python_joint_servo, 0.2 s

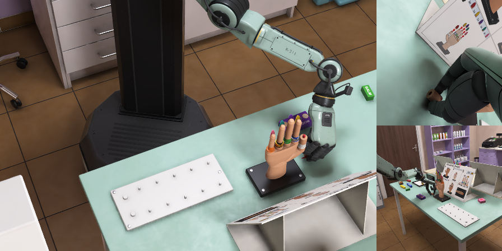R joints -70 46 35 -42 -75 54, 436 592 20, 11 -34 -94, 95 32 0, 4, tips 19 38 148, 21 72 151, 8 52 85, -13 48 75. Torso joints 669. Base. Camera 1562 367 1562, -60 -8 -79, -14 99 1
arm.servo_j([-1.226, 0.809, 0.609, -0.734, -1.306, 0.938])
arm.gripper.move(0.004)
arm.move_thumb(0.019, 0.038, 0.148)
arm.move_index(0.021, 0.072, 0.151)
arm.move_middle(0.008, 0.052, 0.085)
arm.move_ring(-0.013, 0.048, 0.075)
torso.move(0.669)
base.move(0.000, 0.000, 0.000)

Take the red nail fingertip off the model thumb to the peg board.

arm.servo_j([-1.225, 0.799, 0.645, -0.727, -1.326, 0.918])
arm.gripper.move(0.000)
arm.move_thumb(0.021, 0.050, 0.145)
arm.move_index(0.023, 0.060, 0.147)
arm.move_middle(0.008, 0.052, 0.080)
arm.move_ring(-0.013, 0.049, 0.072)
